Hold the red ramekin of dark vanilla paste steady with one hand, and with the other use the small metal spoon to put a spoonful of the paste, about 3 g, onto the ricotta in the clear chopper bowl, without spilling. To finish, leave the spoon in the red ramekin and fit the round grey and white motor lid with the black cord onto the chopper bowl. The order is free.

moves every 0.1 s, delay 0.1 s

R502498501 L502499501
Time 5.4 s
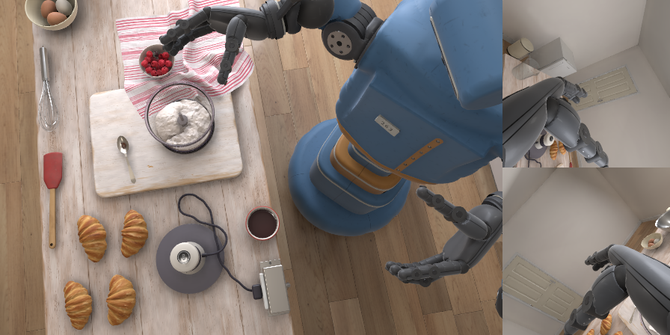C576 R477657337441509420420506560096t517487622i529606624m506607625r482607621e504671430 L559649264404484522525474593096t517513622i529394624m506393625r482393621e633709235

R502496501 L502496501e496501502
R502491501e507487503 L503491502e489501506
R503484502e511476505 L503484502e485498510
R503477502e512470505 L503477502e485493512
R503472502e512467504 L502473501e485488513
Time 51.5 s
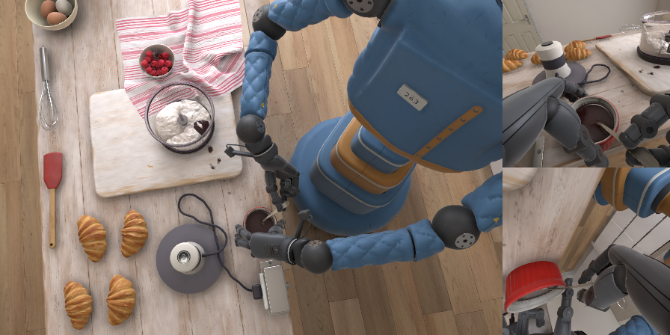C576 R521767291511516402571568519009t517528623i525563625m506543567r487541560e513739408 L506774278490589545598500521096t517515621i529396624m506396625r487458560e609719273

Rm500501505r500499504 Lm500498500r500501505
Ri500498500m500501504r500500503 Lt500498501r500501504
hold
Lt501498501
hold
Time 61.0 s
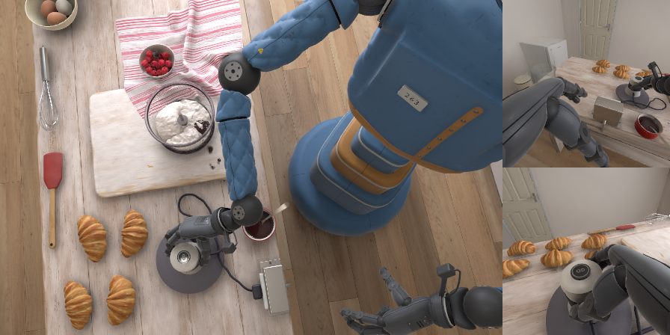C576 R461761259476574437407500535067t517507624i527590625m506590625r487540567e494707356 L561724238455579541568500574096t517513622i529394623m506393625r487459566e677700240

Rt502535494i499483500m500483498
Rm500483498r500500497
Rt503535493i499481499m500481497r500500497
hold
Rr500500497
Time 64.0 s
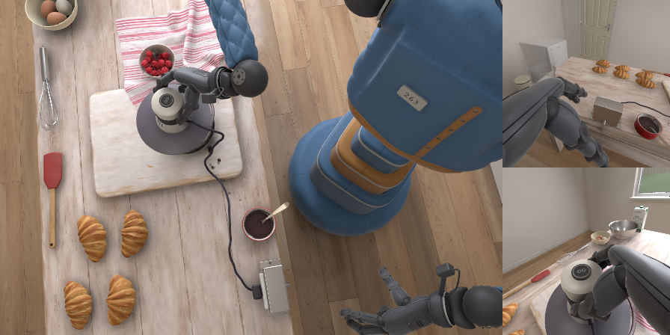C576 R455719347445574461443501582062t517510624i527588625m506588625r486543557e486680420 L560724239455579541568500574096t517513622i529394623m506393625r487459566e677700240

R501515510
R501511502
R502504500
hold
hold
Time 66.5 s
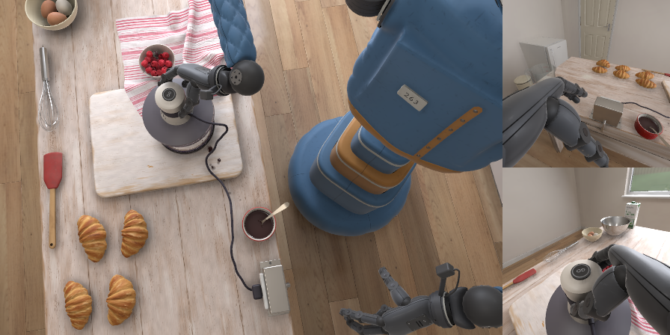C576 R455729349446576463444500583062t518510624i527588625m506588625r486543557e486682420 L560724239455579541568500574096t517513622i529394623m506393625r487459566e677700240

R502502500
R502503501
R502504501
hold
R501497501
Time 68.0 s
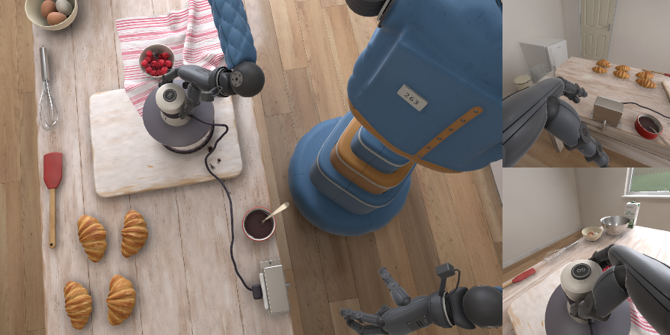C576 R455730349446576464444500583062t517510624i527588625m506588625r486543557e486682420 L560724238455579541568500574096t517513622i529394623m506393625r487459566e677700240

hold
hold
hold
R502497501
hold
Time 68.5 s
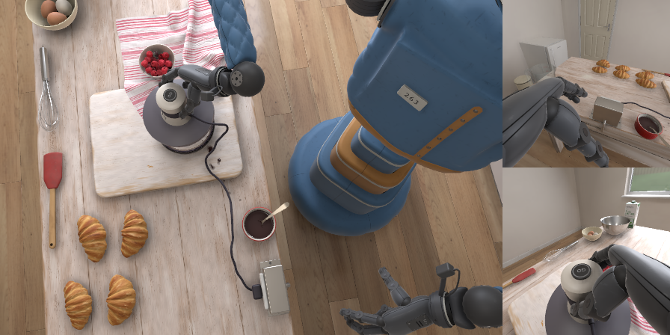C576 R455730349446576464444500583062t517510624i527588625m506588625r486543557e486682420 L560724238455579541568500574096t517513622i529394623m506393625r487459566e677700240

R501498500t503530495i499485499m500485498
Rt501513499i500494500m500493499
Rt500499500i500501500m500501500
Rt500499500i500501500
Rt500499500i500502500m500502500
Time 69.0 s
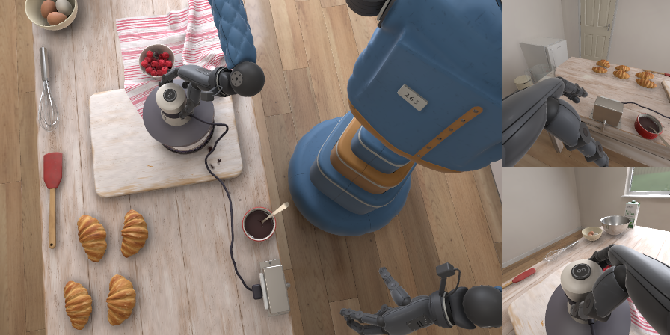C576 R455730349446576463444500583066t517507624i527590625m506590625r486543557e486682420 L560724239455579541568500574096t517513622i529394623m506393625r487459566e677700240

R502499501t500499500i500502500m500502500
R502499501t500496500i500505500m500504500
Rt500488499i501510500m500509500r500499505
Rt500485500i501510500m500514500r500497506
Rt500486499i501508500m500513500r500498507
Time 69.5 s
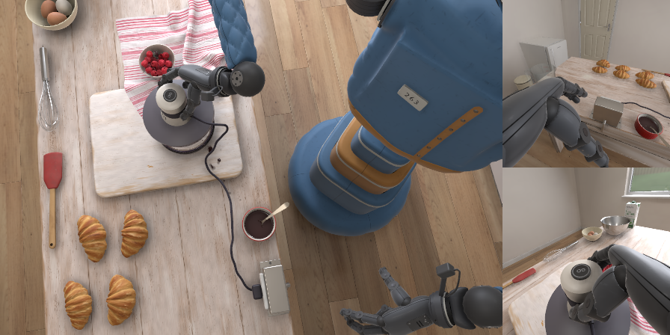C576 R455730349446576463444500583081t517500623i528598625m506596625r487542559e486682420 L561724238455579541568500574096t517513622i529394623m506393625r487459566e676700240

Ri501506498r500499505
Rm500502500r500500504
Ri500503499m500498500
Ri500504499
Rr500500501
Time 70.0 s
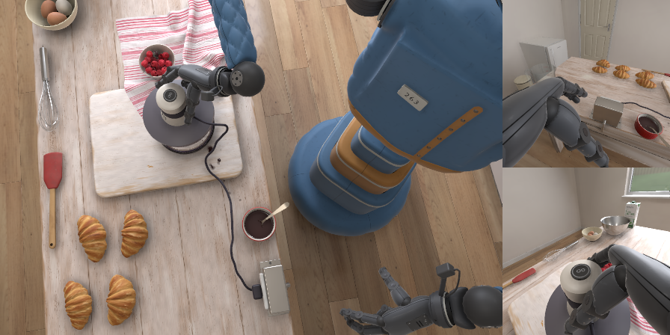C576 R455730349446576464444500583096t517489622i529604624m506605625r487540566e486682420 L560724238455579541568500574096t517513622i529394623m506393625r487459566e676700240

Ri500501500
Ri500499500
hold
hold
hold
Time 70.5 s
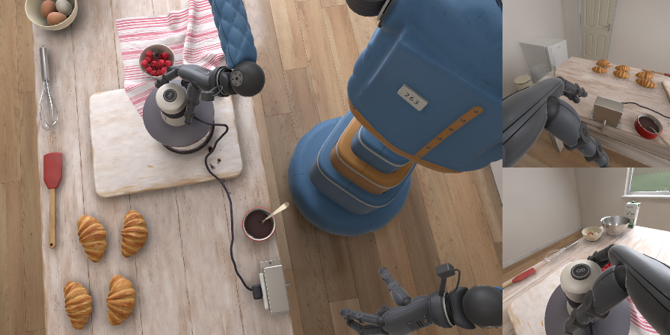C576 R455730349446576464444500583096t517489622i529604624m506604625r487540567e486682420 L560724238455579541568500574096t517513622i529394623m506393625r487459566e676700240

hold
R505492503
R511484507
R516474511
R517466514500499500500
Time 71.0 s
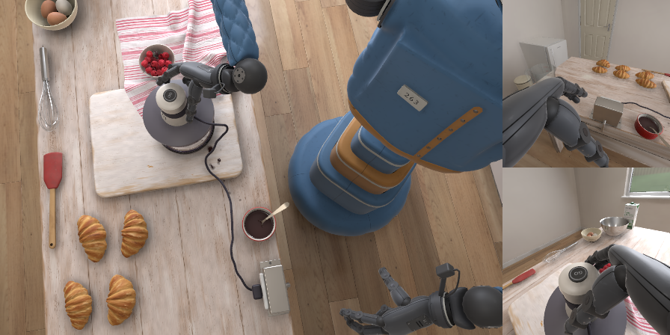C576 R459724351446576463444500583096t517489622i529604624m506604625r487540567e487681422 L560724238455579541568500574096t517513622i529394623m506393625r487459566e676700240

R509462518500495500500
R496461521500490500500
R487463522500487500500
R483465521500487500500
R485471517500489501500
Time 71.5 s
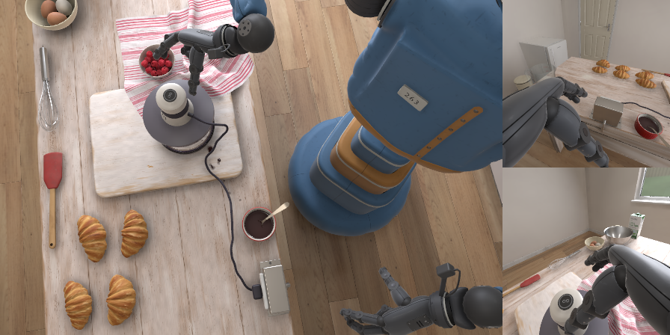C576 R456705362454576455430500572096t517489622i529604624m506604625r487540567e500674442 L561724239455579541568500574096t517513622i529394623m506393625r487459566e677700240

R489478512500492501500
R494487507500495500500
hold
hold
R502498500
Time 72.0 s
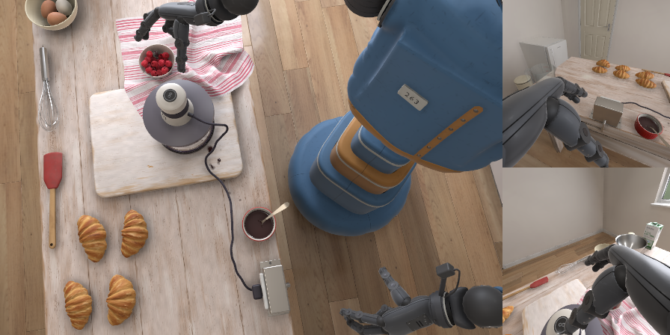C576 R453699365457576451424500565096t517489622i529604624m506604625r487540567e505673448 L560724238455579541568500574096t517513622i529394623m506393625r487459566e676700240

hold
hold
hold
hold
hold
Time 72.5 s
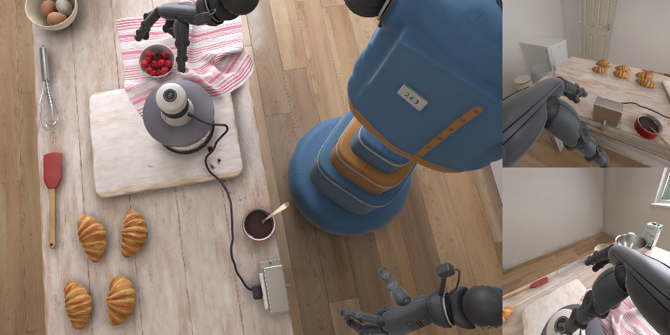C576 R453699365457576451424500566096t517489622i529604624m506604625r487540567e505673448 L560724239455579541568500574096t517513622i529394623m506393625r487459566e676700240

hold
hold
hold
hold
hold
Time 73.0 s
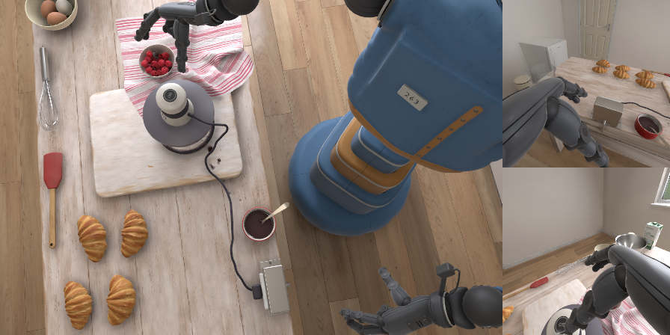C576 R453699365457576451424500566096t517489622i529604624m506604625r487540567e505673448 L560724239455579541568500574096t517513622i529394623m506393625r487459566e676700240

hold
hold
hold
hold
hold
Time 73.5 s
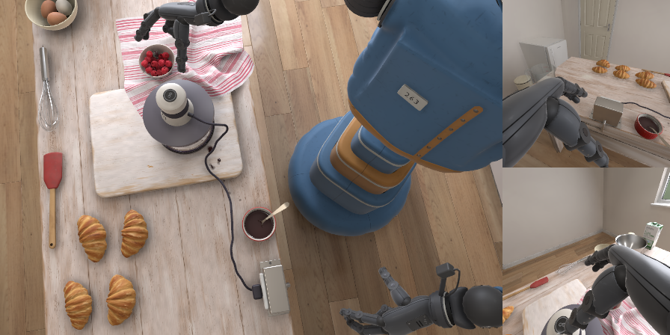C576 R453699365457576451424500566096t517489622i529604624m506604625r487540567e505673448 L560724239455579541568500574096t517513622i529394623m506393625r487459566e676700240

done
